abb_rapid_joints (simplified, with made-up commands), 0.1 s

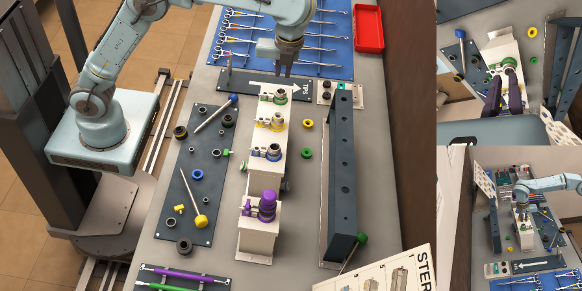R joints -6 28 -7 67 -26 101 58, 613 19 199, 3 2 -100, 100 -1 3, 13. Torso joints 413. Base. Camera 606 -826 917, -12 62 -77, 98 19 0
MoveAbsJ [-5.8,27.7,-7.3,67.4,-26.3,100.6,58.4], v10, fine, tool0;
g_MoveTo 13.0;
Set_torso [412.9];
Set_base [0.0,0.0,0.0];

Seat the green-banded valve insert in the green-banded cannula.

MoveAbsJ [-2.7,23.0,-7.6,73.8,-17.9,92.4,62.8], v300, fine, tool0;
Set_base [0.0,-0.1,0.0];
